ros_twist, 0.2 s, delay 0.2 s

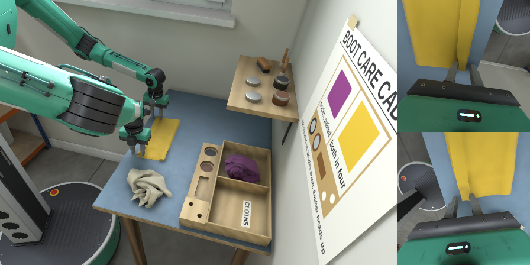R 469 -16 22, 0 -1 -100, 95 -32 1, 30. L 545 222 17, -1 1 -100, -95 32 1, 30. Base. Camera 576 -695 731, 15 73 -66, 99 -14 7

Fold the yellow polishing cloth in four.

right_twist: {linear: {x: -0.001, y: 0.001, z: 0.014}, angular: {x: 0.00, y: -0.03, z: 0.00}}
right_gripper: {position: 0.014}
left_twist: {linear: {x: -0.002, y: 0.003, z: 0.013}, angular: {x: 0.00, y: 0.00, z: 0.00}}
left_gripper: {position: 0.014}
cmd_vel: {linear: {x: 0.000, y: 0.000}, angular: {z: 0.00}}
